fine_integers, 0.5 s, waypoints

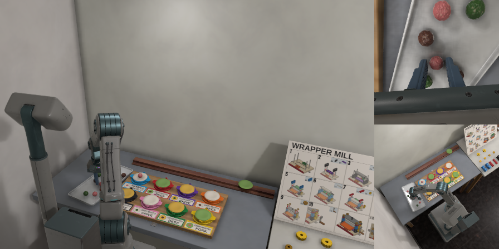R 390 273 27, 0 0 -100, -34 94 0, 30. Base. Camera -743 -559 1071, 84 29 -46, 34 -94 3
38984,27302,2704,5459,-30929,49,3049,0,0,0

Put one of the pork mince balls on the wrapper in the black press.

38938,27316,2371,5459,-30938,44,2049,-2,-1,-1
